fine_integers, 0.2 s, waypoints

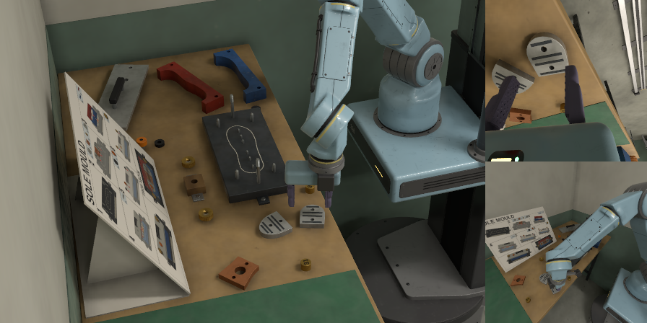R 402 370 51, 1 0 -100, -95 32 0, 60. Base. Camera 808 1521 1106, -16 -77 -62, -97 24 -4
40231,37042,5128,-18282,25457,-7,5999,0,0,0

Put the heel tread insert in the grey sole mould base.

40220,37339,4328,-18257,25441,15,5999,3,27,0
